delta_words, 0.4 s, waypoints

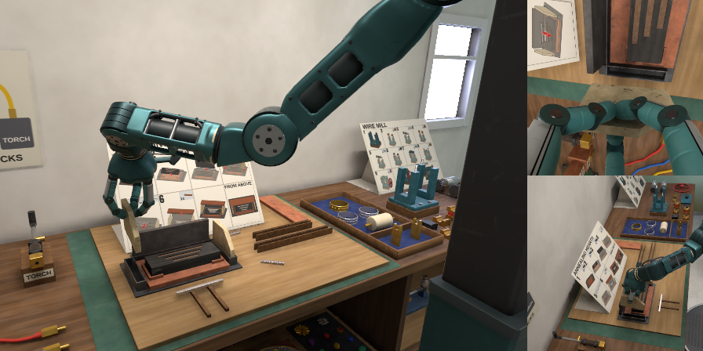R -279 338 787, -14 98 17, 5 18 -98, 6, tips 0 -7 148, 7 4 148, -17 10 152. Base. Camera 1320, 1 30 95, 100 -3 0

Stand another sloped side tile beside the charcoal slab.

R down 44 close 1t500511493i482489485m529483480 B500500500
